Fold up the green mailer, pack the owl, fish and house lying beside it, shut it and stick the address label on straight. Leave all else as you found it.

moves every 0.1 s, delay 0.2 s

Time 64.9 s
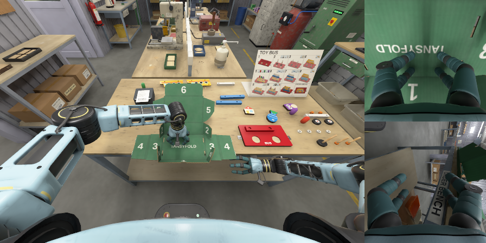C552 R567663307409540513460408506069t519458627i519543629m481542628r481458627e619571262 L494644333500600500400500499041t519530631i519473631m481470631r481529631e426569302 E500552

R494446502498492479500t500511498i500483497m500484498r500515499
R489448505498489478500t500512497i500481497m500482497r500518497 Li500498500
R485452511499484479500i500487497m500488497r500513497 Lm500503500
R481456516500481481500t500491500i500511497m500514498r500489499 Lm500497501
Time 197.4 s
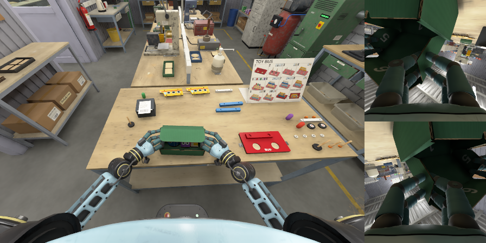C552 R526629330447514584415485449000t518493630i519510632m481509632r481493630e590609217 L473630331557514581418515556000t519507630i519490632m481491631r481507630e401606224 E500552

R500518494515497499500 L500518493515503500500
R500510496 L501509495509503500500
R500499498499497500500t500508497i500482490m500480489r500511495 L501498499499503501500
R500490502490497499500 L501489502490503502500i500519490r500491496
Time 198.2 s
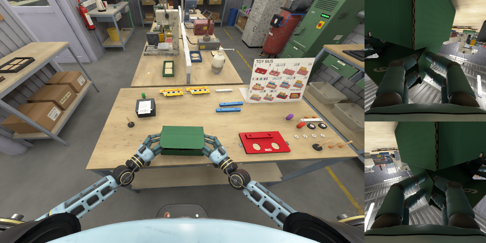C552 R526632329447510584415490448000t518493630i519509631m481509632r481494630e599605224 L472633330558510581418510557000t518507630i519491632m481491632r481506630e394602230 E500552

R501485509480498501500e450517504 L499484508481502500500e546522497
Re479509509 L500493507489501500500e520510506
Rr500510496
hold
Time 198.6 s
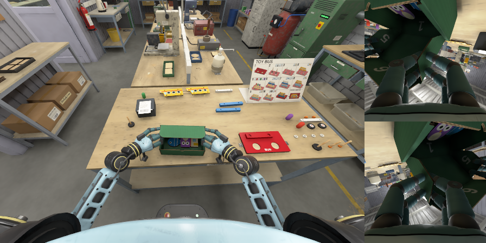C552 R527626332446532578416475452000t518493630i519509631m481510632r481495629e571615215 L472626334558532575419525553000t518507630i519492632m481490632r481506630e417614220 E500552

Li500519489m500520489
R498498498t501507498i500484492m500482490r500508497 Lt500492497i500516491m500517491r500493497
R498499499500499501500t500503499i500493497m500492497r500503499 Lt500497499i500507497m500507497r500497499
Rt500499500i500501500m500501500r500499500 Lt500501500i500499500m500499500r500501500
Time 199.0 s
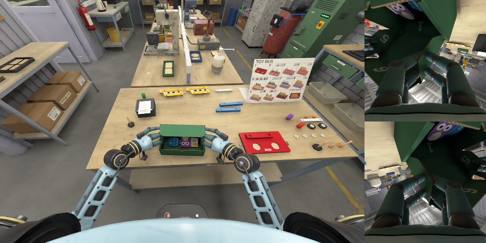C552 R526625332446532578416475452000t518493630i519509631m481510632r481494630e571616215 L472625334558533575419525553000t518507630i519492631m481490632r481506630e417614220 E500552

Rt500497500i500503500m500503500r500497500 Lt500503500i500497500m500497500r500503500
Rt500495500i500504499m500504499r500495500 Lt500505500i500496500m500496500r500505500
Rt500485500i500514499m500514498r500485500 Lt500515500i500485499m500486499r500515500
Rt500479500i500517499m500516499r500478500 Lt500521500i500483499m500485499r500521500
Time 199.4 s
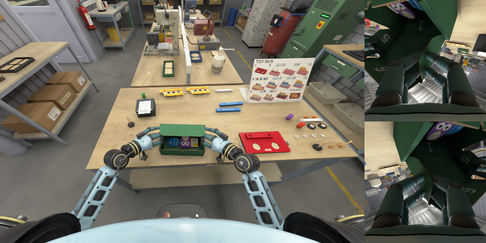C552 R526625332446533577416475452005t518491630i519512632m481512632r481491630e571616215 L472625334559532574419525553005t518510630i519489632m481488632r481509630e417614220 E500552

Rt500479500i500513500m500512500r500484501 Lt500520500i500487499r500515501
Rt500493501i500506500m500506500r500492501 Lt500507501
Rt500501501 Lt500499501i500498500r500502501
Lt500496500
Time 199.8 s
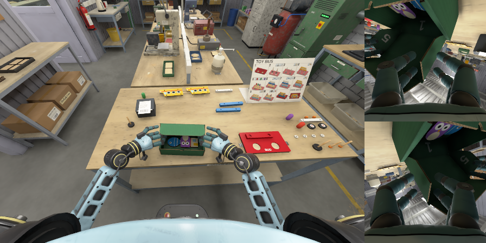C552 R526625332445532577416475451042t518468631i519527631m481526631r481473631e571616215 L472625334559532574419526553042t518532631i519473631m481474631r481527631e416614220 E500552

Rt500503500 Lt500497500
L500499498
R502496495499500500500 L498496494499501501500
R504492489498499500500 L495492489498501501500
R513489486497498498500 L486488486497503502500
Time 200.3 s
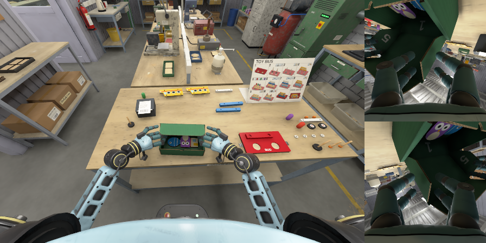C552 R526625332445532577417475451038t518473631i519527631m481527631r481472631e571615215 L472625334559532574419526554039t518527631i519473631m481473631r481528631e416614220 E500552

R524489487497496496500 L475485486496504504500
R532491497495491491500e542492515 L471481491494511510500
R534494509492484484500 L473477498491519517500
R529496523489476476500 L482472503487527524500
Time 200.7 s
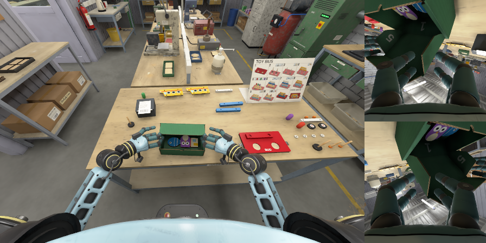C552 R531622328444537574417475450038t518473631i519527631m481527631r481472631e578613214 L467621329561537570421525555038t518527631i519473631m481473631r481528631e408610219 E500552

R524498531487471469500 L491468506484533530500
R517498536486468465500 L502466504483536534500
R512499538485467463500 L510465502483538535500
R504501540484467463500e495466609 L523465498482538536500
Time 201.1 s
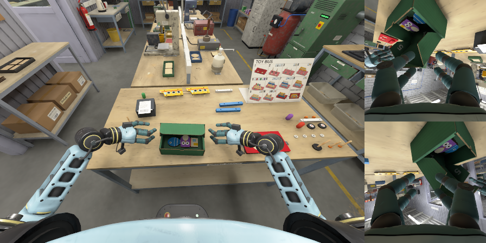C552 R539622334439557555427488432038t518473631i519527631m481527631r481472631e594611233 L462614329565559547433516573038t518527631i519473631m481473631r481528631e395603237 E500552

R495503543485466463500e471464605 L537466496482538535500e543455611
R484504544485467464500 L549470495483537534500e556445601
R476505544487468466500 L556476495485534532500e565437585
R465506536489473470500 L562485495488529527500e570439565
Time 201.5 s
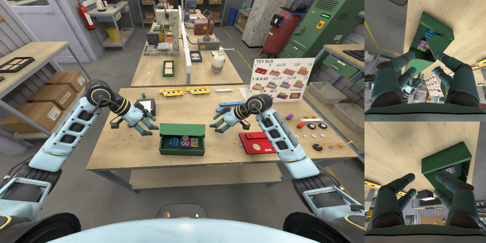C552 R541624348461591515462499407038t518473631i519527631m481527631r481472631e591596278 L471602327541591500471514595038t518527631i519473631m481473631r481527631e403586284 E500552

R452506526492479477500 L565494495491522521500e571445546
R440506514496486484500 L558500495494515514500e563456529
R433506505498492490500 L545503496497510509500e549468516
R439506500500495495500 L527502497e529483507
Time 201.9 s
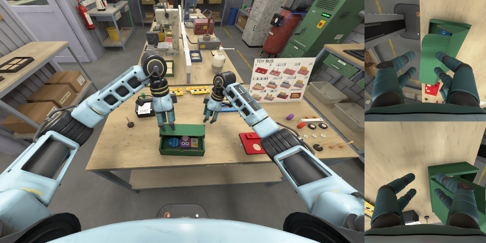C552 R529627360492599493491492401038t518473631i519527631m481527631r481472631e567582297 L491598325506597476498524597038t518527631i519473631m481473631r481527631e427566302 E500552

R452505499 L512501499500502501500e513493502
R471503499501499499500 L503500499e503499500
R486501498
R496500498501500500500
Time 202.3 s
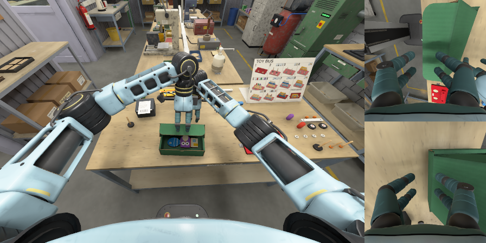C552 R511630361500600491497491400038t518473631i519527631m481527631r481472631e550577300 L500599325498597474503526597038t518527631i519473631m481473631r481527631e435561304 E500552

hold
hold
hold
hold
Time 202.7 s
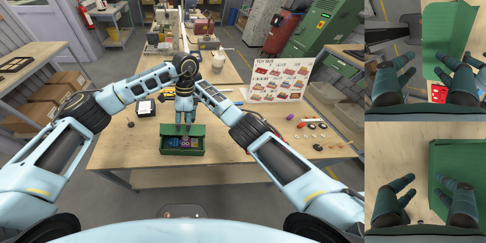C552 R509630361500600491497491400038t518473631i519527631m481527631r481472631e549577300 L500599325499597474503526597038t518527631i519473631m481473631r481527631e435561304 E500552

R499499498
R499499497
hold
hold
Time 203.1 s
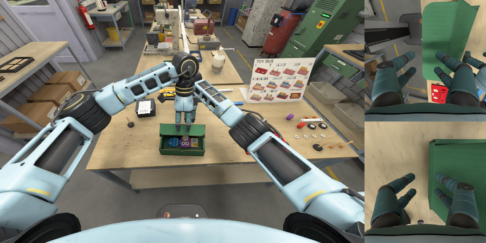C552 R509630361500600491497491400038t518473631i519527631m481527631r481472631e550577300 L500599325499597474503526597038t518527631i519473631m481473631r481527631e435561304 E500552

hold
R501500496 L500509494506500499500e490499499
R501501494 L500517489511500499500e484496499
R501501493 L499521487514501499500
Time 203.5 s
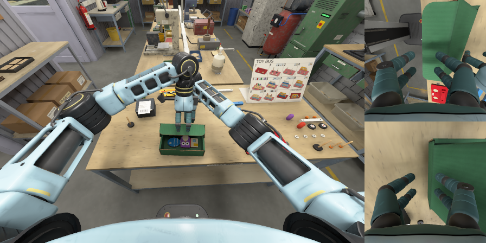C552 R509630361500600491497491400038t518473631i519527631m481527631r481472631e550577300 L500599325499597474503526597038t518527631i519473631m481473631r481527631e434561304 E500552

L499519487513501500500
R500501494 L499518487512501499500
R500502493 L500519486512500499500
R500503492 L499522483516500499500
